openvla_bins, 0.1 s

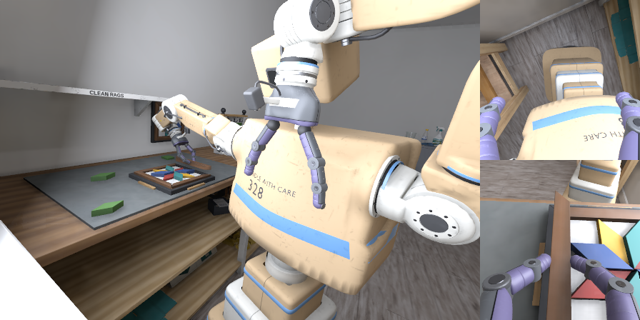R -242 3 1079, 52 84 -18, -52 15 -84, 20, tips 0 -18 146, 0 18 146. L 64 35 360, -11 96 24, -62 -26 74, 126, tips 0 75 146, 0 -74 147. Base. Camera 1145, 11 -96 -24

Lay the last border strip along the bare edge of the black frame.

128 133 129 129 128 128 11 128 128 128 128 128 128 128 128 128 128 128 128 255 128 128 128 128 128 128 128 128 128
